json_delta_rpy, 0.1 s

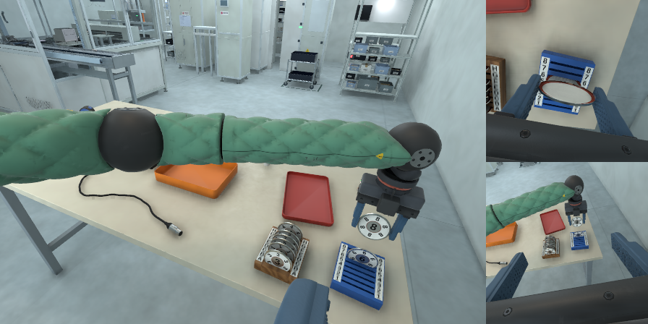R 625 -251 1268, 78 45 -42, 53 -85 8, 110. L 1031 -63 919, -1 0 -100, 48 -88 0, 67. Camera 565 -214 1333, 47 70 -54, 84 -55 2

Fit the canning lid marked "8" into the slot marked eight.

{"right": {"position": {"x": 0.2, "y": -0.3, "z": -0.2}}, "left": {"position": {"x": -0.6, "y": -1.2, "z": -0.7}, "rotation": {"roll": 1.1, "pitch": -2.2, "yaw": -0.1}, "grip": 0.57}}
